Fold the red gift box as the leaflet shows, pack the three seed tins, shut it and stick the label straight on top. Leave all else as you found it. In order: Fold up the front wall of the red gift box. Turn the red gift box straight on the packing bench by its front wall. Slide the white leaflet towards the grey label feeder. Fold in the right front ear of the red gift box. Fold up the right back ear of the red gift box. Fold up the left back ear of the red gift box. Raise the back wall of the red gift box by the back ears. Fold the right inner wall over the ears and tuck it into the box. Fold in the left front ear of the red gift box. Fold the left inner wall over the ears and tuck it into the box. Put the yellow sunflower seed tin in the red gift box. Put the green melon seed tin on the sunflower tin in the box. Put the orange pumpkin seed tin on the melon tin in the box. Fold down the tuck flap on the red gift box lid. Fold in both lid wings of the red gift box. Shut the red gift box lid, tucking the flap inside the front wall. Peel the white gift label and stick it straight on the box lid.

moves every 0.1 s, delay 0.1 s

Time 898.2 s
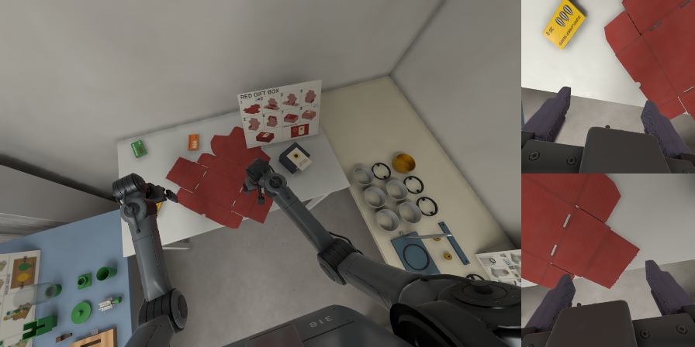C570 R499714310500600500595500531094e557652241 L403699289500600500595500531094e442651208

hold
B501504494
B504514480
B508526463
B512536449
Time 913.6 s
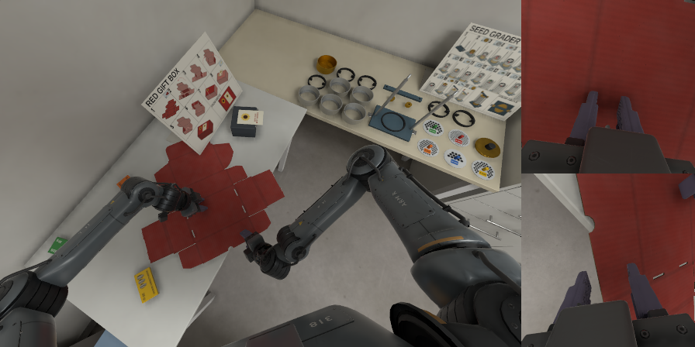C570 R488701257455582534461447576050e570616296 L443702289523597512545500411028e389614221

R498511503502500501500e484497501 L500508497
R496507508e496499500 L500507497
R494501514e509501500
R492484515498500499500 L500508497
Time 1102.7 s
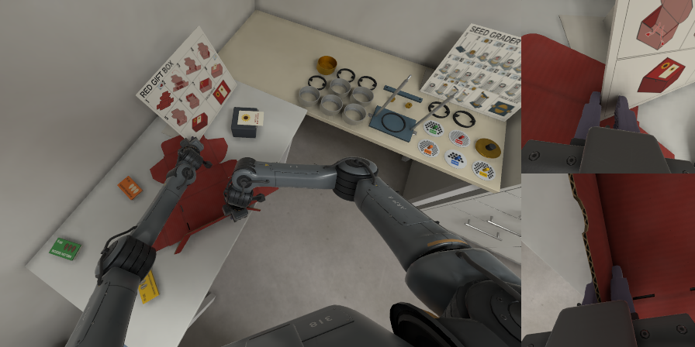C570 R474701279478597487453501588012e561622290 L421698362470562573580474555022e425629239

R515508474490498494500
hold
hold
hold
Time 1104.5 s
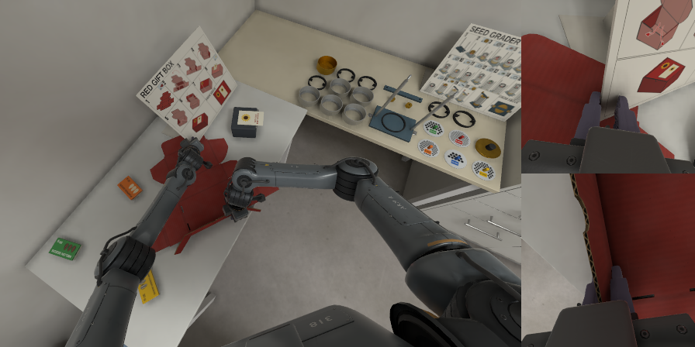C570 R474701279478597486453502588011e562622290 L421698362470562573580474554022e424629239

hold
R501500496
hold
hold
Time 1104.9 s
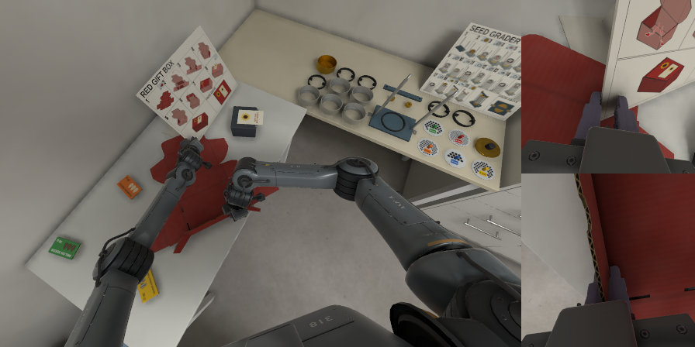C570 R473701280477597488453500588007e562622291 L421698362471561574580474553021e423629238

hold
L499502501499499500500
L499503501
hold
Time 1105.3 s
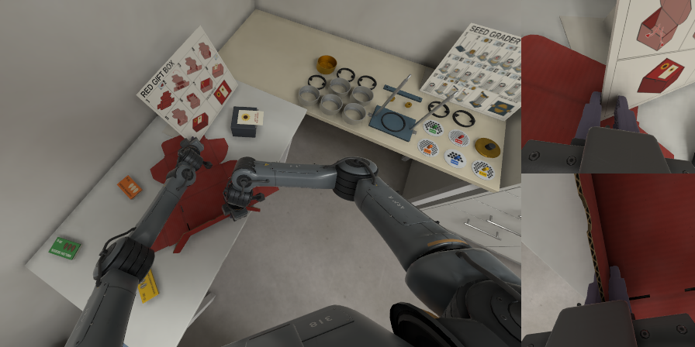C570 R473701280478597488453500588007e561622291 L421697362470561573580474554021e423629239

hold
hold
hold
hold
hold
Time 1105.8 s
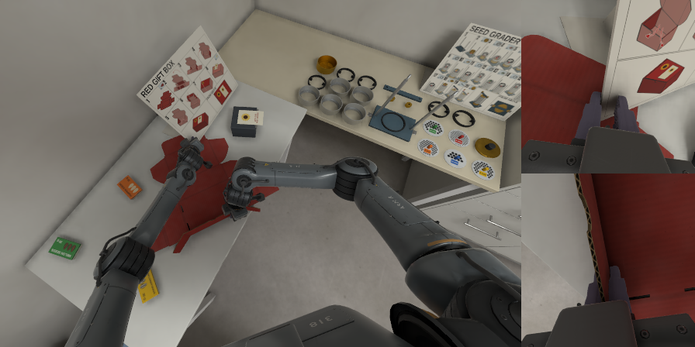C570 R473701280478597488453500588007e561622291 L421697362470561573580474554021e424629239

hold
hold
hold
hold
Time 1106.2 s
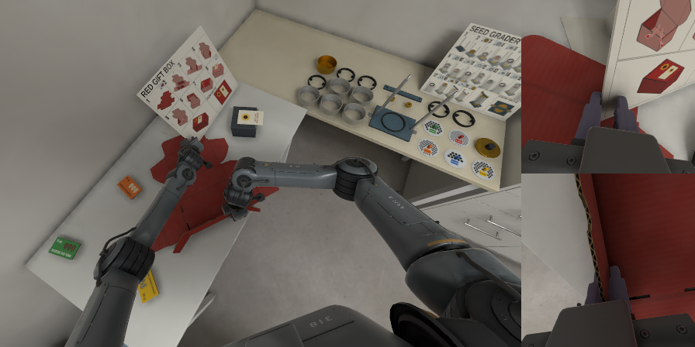C570 R473701280478597488453500588007e561622291 L421697362470561573580474554021e424629239

hold
hold
hold
hold
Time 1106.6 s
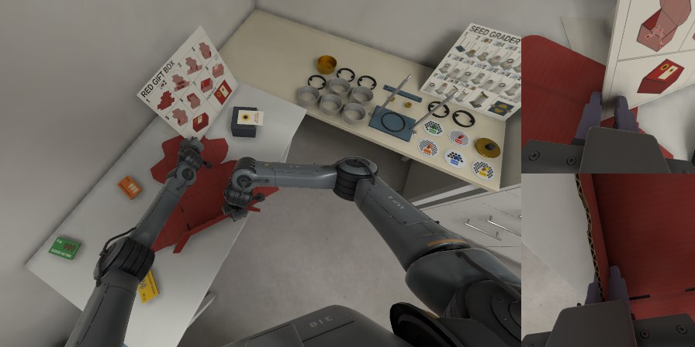C570 R473701280478597488453500588007e561622291 L422697362470561574580474554021e424629239

hold
hold
hold
hold
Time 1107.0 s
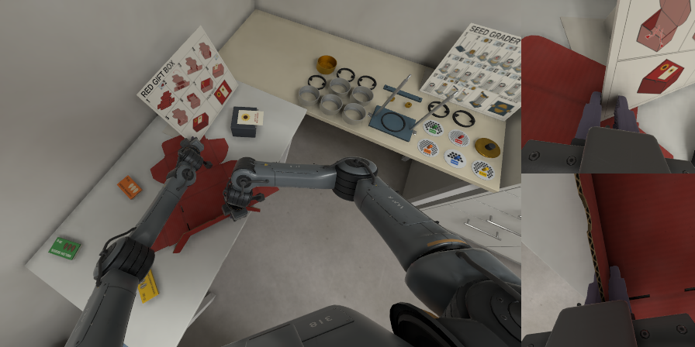C570 R473701280478597488453500588007e561622291 L422697362470561574580474554021e424629239

hold
hold
hold
hold
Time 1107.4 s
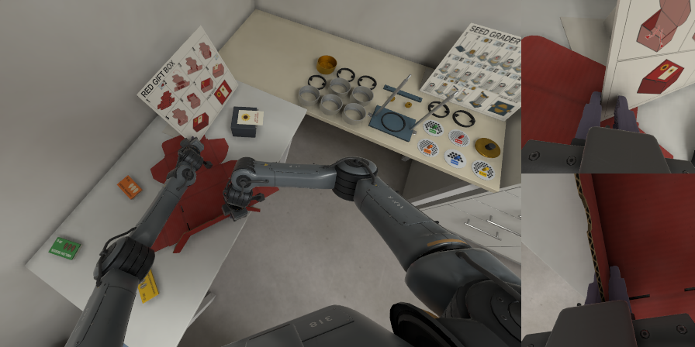C570 R473701280478597488453500588007e561622291 L422697362470561574580474554021e424629239

hold
hold
hold
hold
hold
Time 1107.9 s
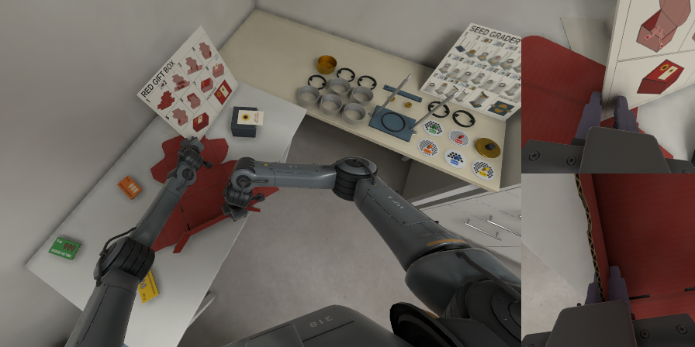C570 R473701280478597488453500588007e561622291 L422697362470561574580474554021e424629239

hold
hold
hold
hold
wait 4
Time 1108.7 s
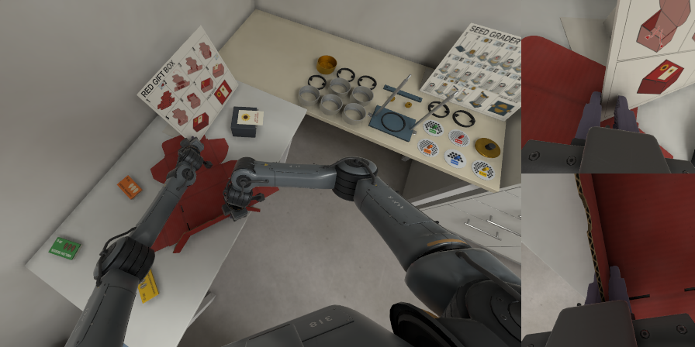C570 R473701280478597488453500588007e561622291 L422697362470561574580474554021e424629239

hold
hold
hold
hold
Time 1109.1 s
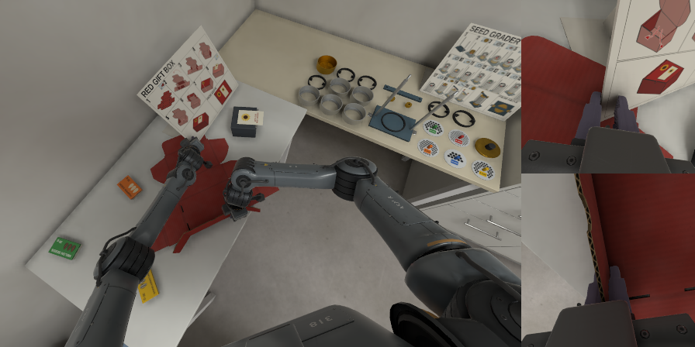C570 R473701280478597488453500588007e561622291 L422697362470561574580474554021e424629239

hold
hold
hold
hold
hold
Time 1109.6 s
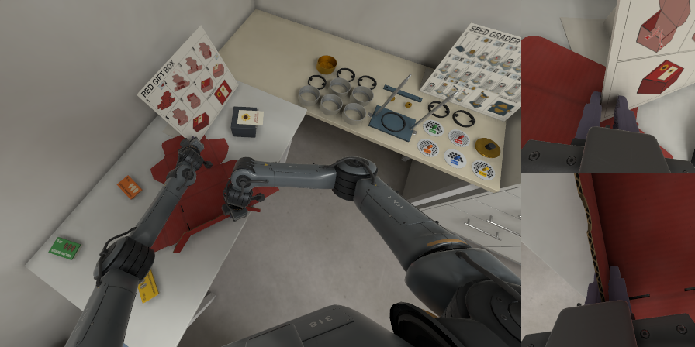C570 R473701280478597488453501588007e561622291 L422697362470561574580474554021e424629239

hold
hold
hold
hold
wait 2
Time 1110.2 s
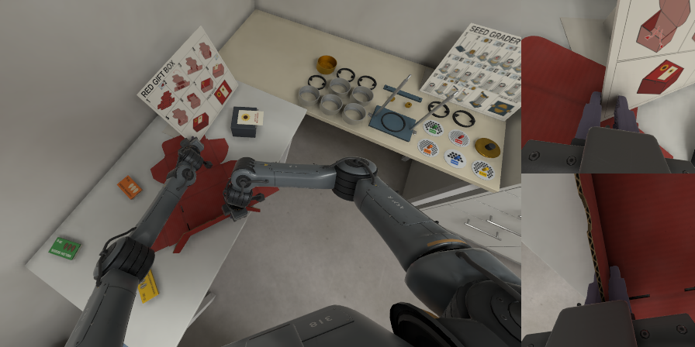C570 R473701280478597488453501588007e561622291 L422697362470561574580474554021e424629239

hold
hold
hold
hold
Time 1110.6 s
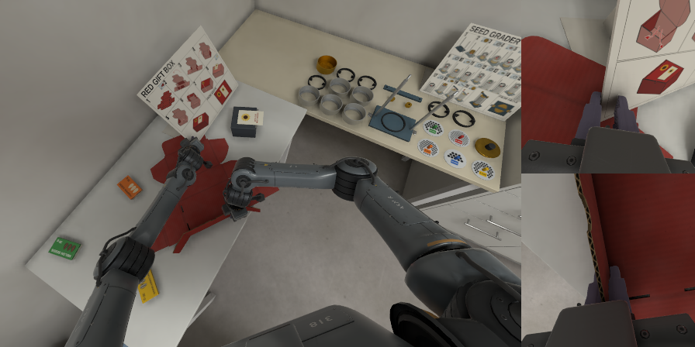C570 R473701280478597488453501588007e561622291 L422697362470561574580474554021e424629239

hold
hold
hold
hold
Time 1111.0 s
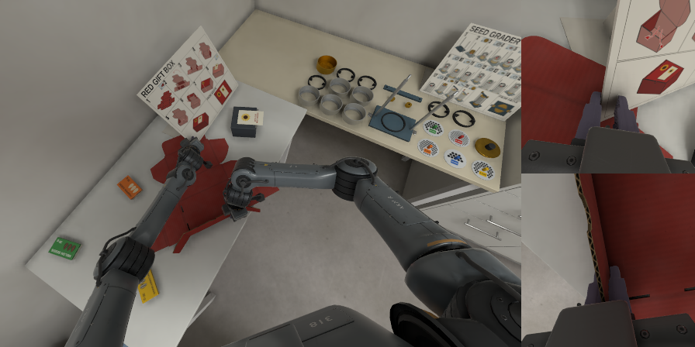C570 R473701280478597488453501588007e561622291 L422697362470561574580474554021e424629239

hold
hold
hold
hold
hold
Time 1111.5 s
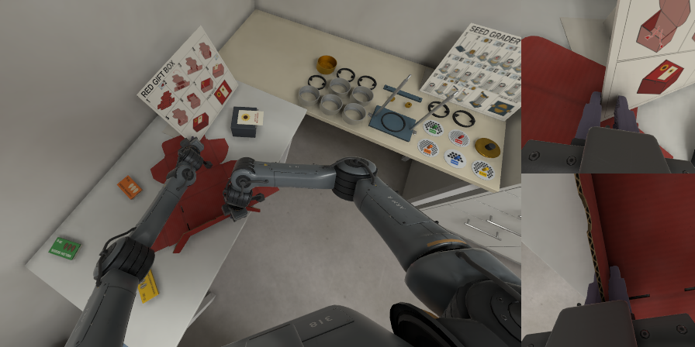C570 R473701280479597488453501588007e561622291 L422697362470561574580474554021e424629239

hold
hold
hold
hold
hold
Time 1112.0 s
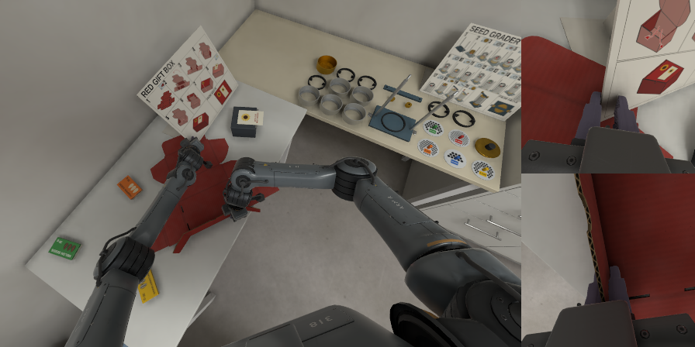C570 R473701280479597488453501588007e561622291 L422697362470561574580474554021e424629239

hold
hold
hold
hold
hold
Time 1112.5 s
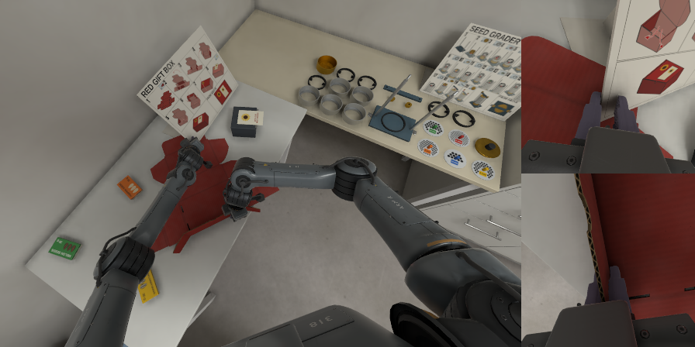C570 R473701280479597488453501588007e561622291 L422697362470561574580474554021e424629239

hold
hold
hold
hold
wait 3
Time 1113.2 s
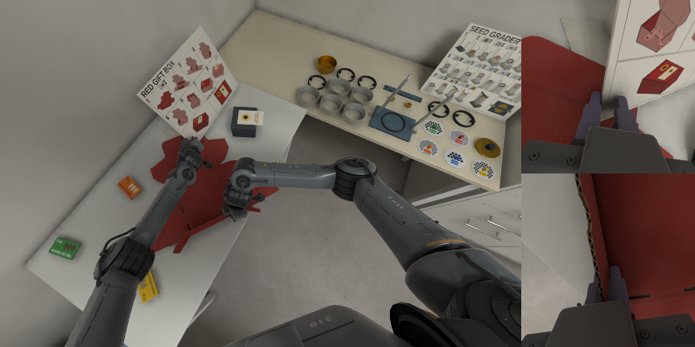C570 R473701280479597488453501588007e561622291 L422697362470561574580474554021e424629239

hold
hold
hold
hold
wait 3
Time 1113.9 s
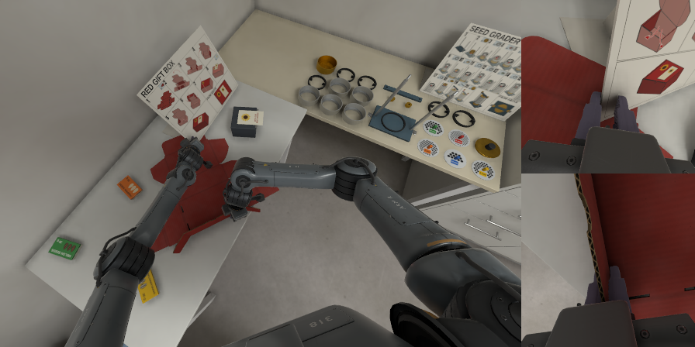C570 R473701280479597488453501588007e561622291 L422697362470561574580474554021e424629239

hold
hold
hold
hold
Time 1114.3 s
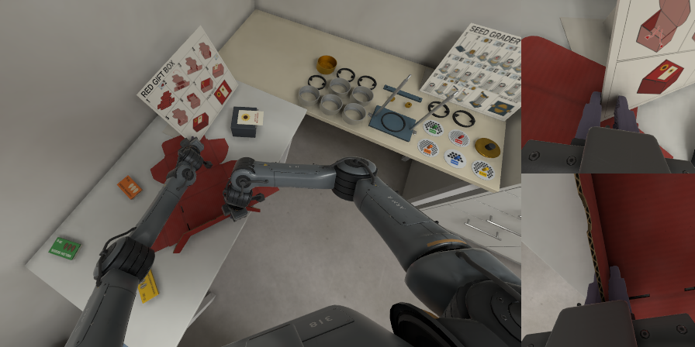C570 R473701280479597488453501588007e561622291 L421697362470561574580474554021e424629239

hold
L499504500
hold
hold
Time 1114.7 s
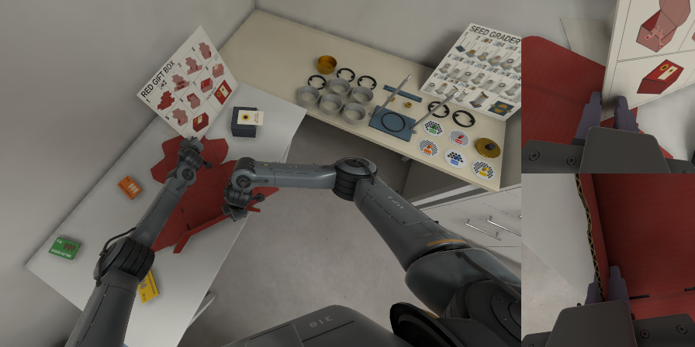C570 R473701280479597488453501588007e561622291 L421697362470561574580474554021e424629239

hold
hold
hold
hold
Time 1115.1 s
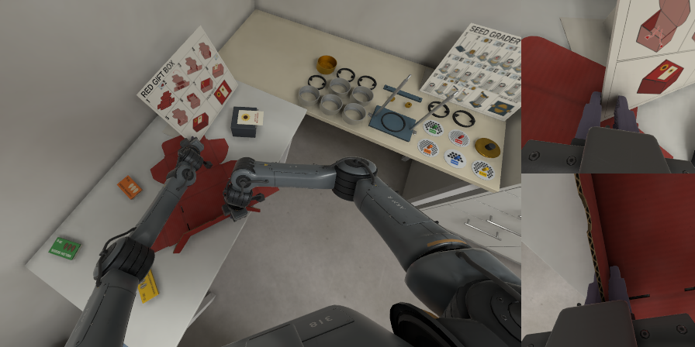C570 R473701280479597488453501588007e561622291 L421697362470561574580474554021e424629239

hold
hold
hold
hold
hold
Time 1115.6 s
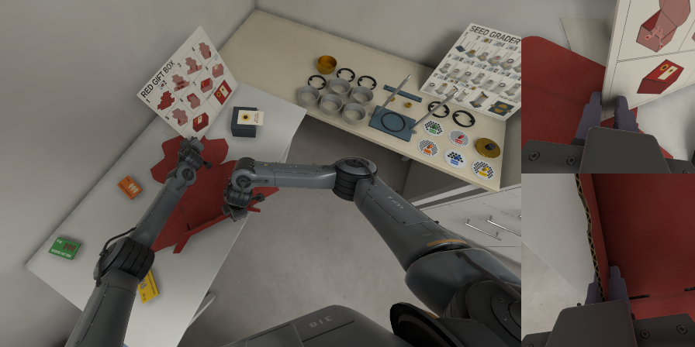C570 R473701279478597488453501588007e561622291 L421697362470561574580474554021e424629239

R503501496
R504501494497500500500 L498505501
R504501493 L497505501
R505502492496499499500
R505502491 L496505502
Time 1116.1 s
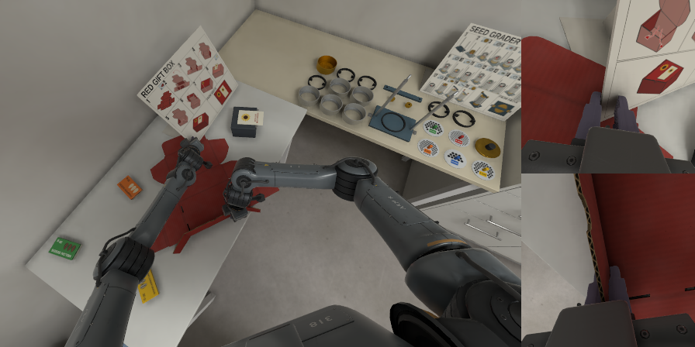C570 R474701279478597488454501589007e561622291 L421697362471561574580474554021e423629239

R506502490496500499500 L495506502
R506503489495500499500 L494506503
R507504488
R508503486494499498500 L493506503
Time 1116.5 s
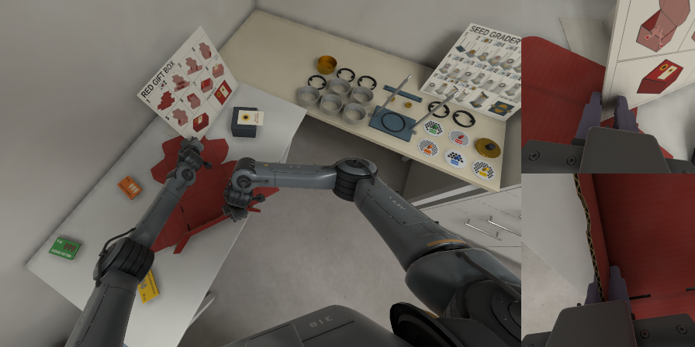C570 R474701279478597487454501589008e561622290 L422697362471561574580474553020e423629238

R508503485 L492506504
R509504485494499497500 L491507504
R509504484
R509504484494499497500
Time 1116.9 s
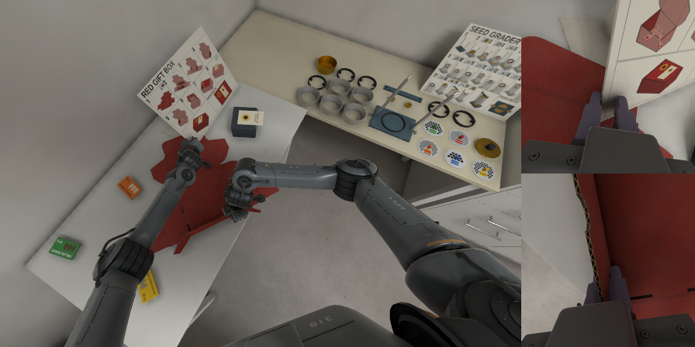C570 R474701279478597487454502589009e561622290 L422697362472561574581473553020e423629238

hold
hold
hold
L490507504
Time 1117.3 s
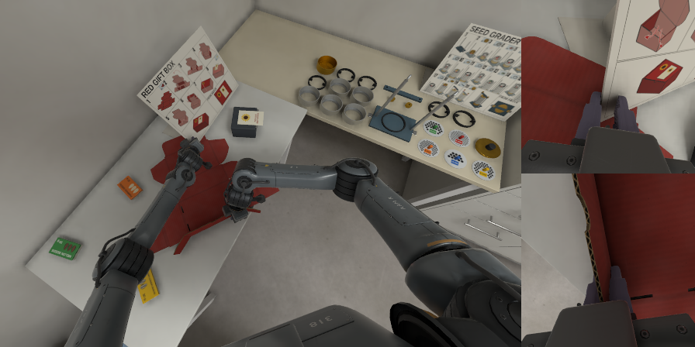C570 R474701278478597487454502589009e562622290 L422697362472560574581473552021e423629238

hold
R510505484
R510505484493499497500
L490507505
R510504483
L489507505
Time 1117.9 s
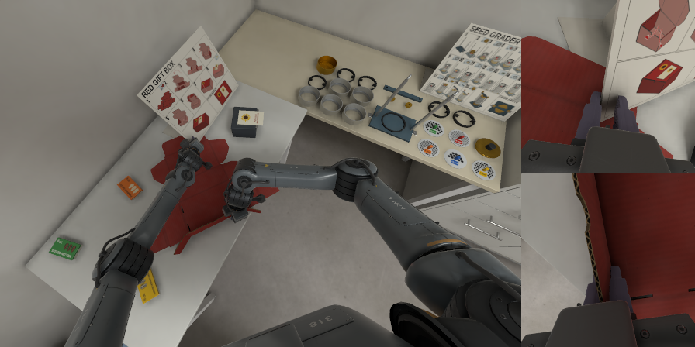C570 R474701278478597486454502589009e562622290 L422697362472560575581473552021e423630238

hold
R510505482493499496500
hold
hold
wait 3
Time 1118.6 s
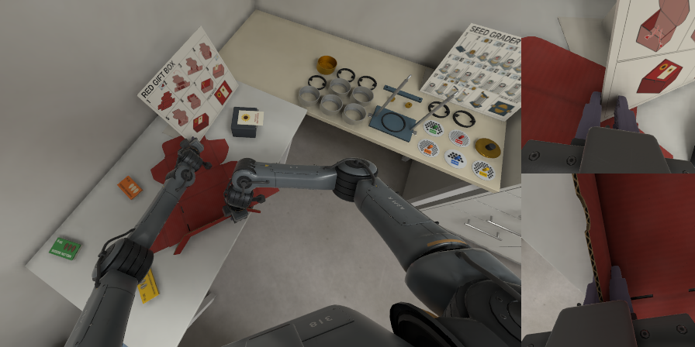C570 R474701278478597486454502589010e561622290 L422697362472561575581473552021e423630238

hold
hold
hold
hold
hold
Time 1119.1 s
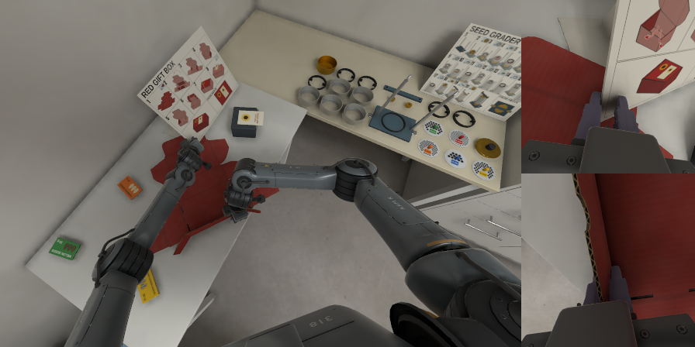C570 R474701278478597486454502589010e561622290 L422697362472561575581473552021e423630238

hold
hold
hold
hold
